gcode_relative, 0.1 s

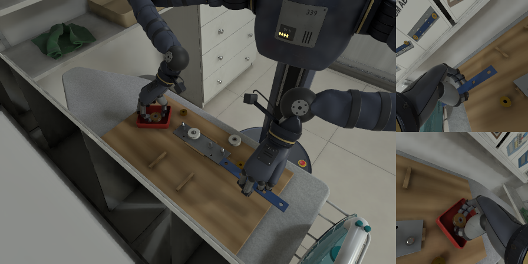R 452 -329 910, 0 0 -100, 74 -67 0, 33, tips 15 23 124, 24 72 125, 6 71 125, -10 42 56, -22 41 51. L 557 69 974, 0 0 -100, -99 17 0, 20, tips 15 -29 124, 24 -64 125, 6 -65 125, -10 -43 56, -22 -42 51. Base. Camera 859 129 1536, -52 -36 -78, -52 85 -5

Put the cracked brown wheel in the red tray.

T1 G91 G1 X0.0 Y0.0 Z0.0 A0.0 B0.0 C0.0 S37.0
T1 M100 (thumb) -1.5 -5.7 0.3
T1 M100 (index) -0.2 3.3 0.0
T1 M100 (middle) 0.0 3.1 0.0
T1 M100 (ring) 0.1 -1.4 -0.3
T2 G91 G1 X0.0 Y0.0 Z0.0 A0.0 B0.0 C0.0 S5.5
